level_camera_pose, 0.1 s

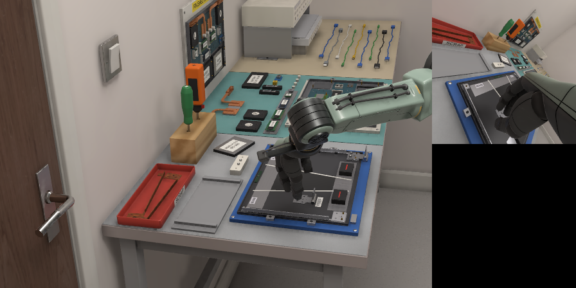R 139 692 1263, 12 99 11, -19 -9 98, 13, tips 19 40 149, 31 72 150, 9 72 150, -13 48 80. Base. Camera 753, -2 42 91, 100 5 0
R535673566512599511481491598013t500500500i500500500m500500500r500500500 B500500500

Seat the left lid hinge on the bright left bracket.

R536673567513598516466489593013r500500499
